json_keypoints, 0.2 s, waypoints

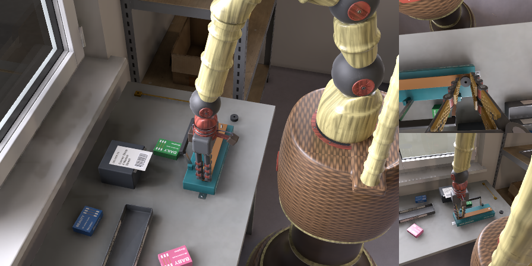R 410 81 824, 0 0 -100, 13 99 0, 26. Camera 233 1126 2098, 13 -68 -72, -99 -17 -1
{"arm": {"points": [409.9, 81.2, 943.6, 406.8, 58.5, 823.6, 412.9, 103.6, 823.5]}}

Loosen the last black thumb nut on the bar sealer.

{"arm": {"points": [410.3, 81.4, 944.0, 418.7, 62.6, 824.1, 401.6, 99.5, 824.0]}}
